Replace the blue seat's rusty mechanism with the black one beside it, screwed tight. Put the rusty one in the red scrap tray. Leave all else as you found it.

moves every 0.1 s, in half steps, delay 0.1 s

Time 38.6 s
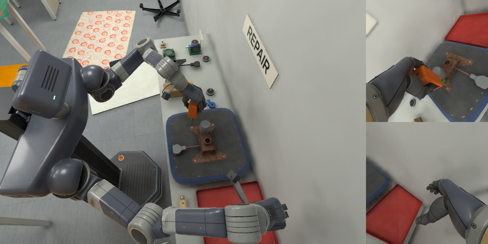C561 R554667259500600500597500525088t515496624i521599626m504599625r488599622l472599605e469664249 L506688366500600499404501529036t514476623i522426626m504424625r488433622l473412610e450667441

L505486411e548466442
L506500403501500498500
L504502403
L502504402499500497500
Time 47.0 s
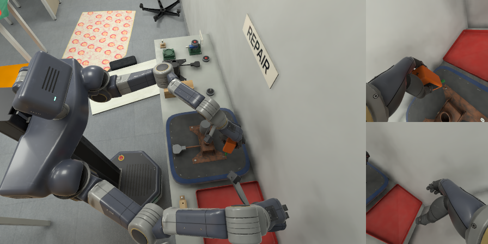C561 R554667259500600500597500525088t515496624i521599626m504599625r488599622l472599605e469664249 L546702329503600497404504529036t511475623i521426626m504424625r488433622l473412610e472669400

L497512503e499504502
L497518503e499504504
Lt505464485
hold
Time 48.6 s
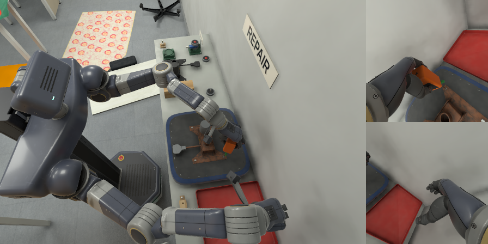C561 R554667259500600500597500525088t515496624i521599626m504599625r488599622l472599605e469664249 L546702329504600497404505529036t510475623i521426625m504423625r488433622l473412610e472669400

hold
hold
hold
Lt508464486
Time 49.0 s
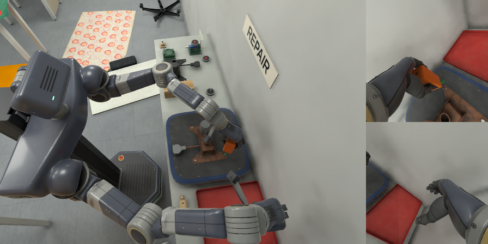C561 R554667259500600500597500525088t515496624i521599626m504599625r488599622l472599605e469664249 L546702329504600497404505529035t509475623i521426625m504423625r488433622l473412610e472669400

hold
hold
hold
hold
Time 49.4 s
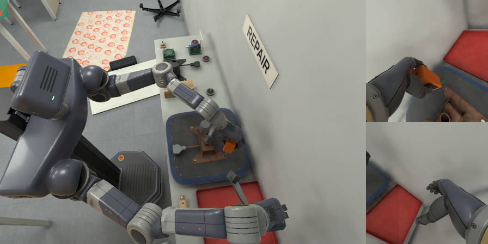C561 R554667259500600500597500525088t515496624i521599626m504599625r488599622l472599605e469664249 L546702329504600497404505529036t510475623i521426625m504424625r488433622l473412610e472669400

hold
hold
hold
hold
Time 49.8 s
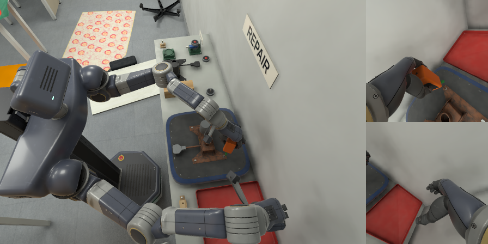C561 R554667259500600500597500525088t515496624i521599626m504599625r488599622l472599605e469664249 L546701329505600496404505529036t510475623i521426625m504424625r488433622l473412610e472669400

hold
hold
hold
hold
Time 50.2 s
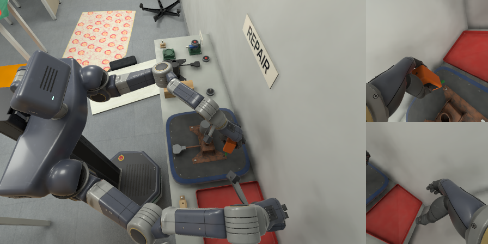C561 R554667259500600500597500525088t515496624i521599626m504599625r488599622l472599605e469664249 L546701329505600496404505529036t510475623i521426625m504424625r488433622l473412610e472669400

hold
hold
hold
hold
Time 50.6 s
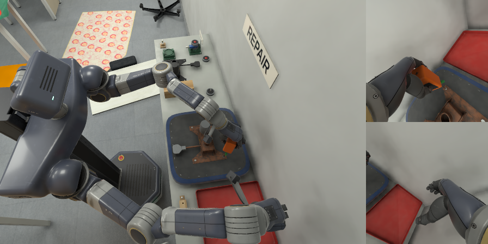C561 R554667259500600500597500525088t515496624i521599626m504599625r488599622l472599605e469664249 L546701329505600496404505529036t510475623i521426625m504424625r488433622l473412610e472669400

L499522504
L499508504
L496488505
L494466511
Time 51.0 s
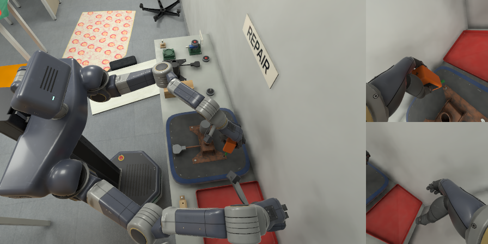C561 R554668259500600500597500525088t515496624i521599626m504599625r488599622l472599605e469664249 L546701329503600497404504529036t511475623i521426626m504424626r488433622l473412610e472668400

L491446522
L481450553
L478466583499500497500e479494573
L476480602498500499500e473500584
